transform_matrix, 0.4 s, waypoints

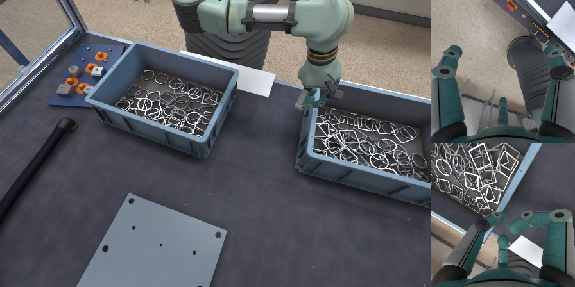R 642 -286 166, 24 13 -96, -86 -44 -27, 9, tips 0 0 146, 16 9 108, -16 9 108. L 481 107 378, 0 0 -100, 0 -100 0, 142, tips 0 82 147, 71 -41 147, -71 -41 147. Base. Camera 755 -760 666, -36 33 -87, 67 74 0
right matrix: 0.458 -0.856 0.240 0.642 -0.889 -0.439 0.131 -0.286 -0.007 -0.273 -0.962 0.166; gripper: 0.009; thumb: 0.000 0.000 0.146; index: 0.016 0.009 0.108; middle: -0.016 0.009 0.108
left matrix: 1.000 0.001 -0.002 0.481 0.001 -1.000 0.002 0.107 -0.002 -0.002 -1.000 0.378; gripper: 0.142; thumb: 0.000 0.082 0.147; index: 0.071 -0.041 0.147; middle: -0.071 -0.041 0.147
base: 0.000 0.000 0.000

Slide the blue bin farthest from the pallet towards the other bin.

right matrix: 0.459 -0.845 0.273 0.689 -0.888 -0.437 0.141 -0.256 0.000 -0.307 -0.952 0.132; gripper: 0.010; thumb: 0.000 0.000 0.147; index: 0.015 0.010 0.108; middle: -0.015 0.010 0.108
left matrix: 1.000 0.001 -0.002 0.481 0.001 -1.000 0.001 0.108 -0.002 -0.001 -1.000 0.378
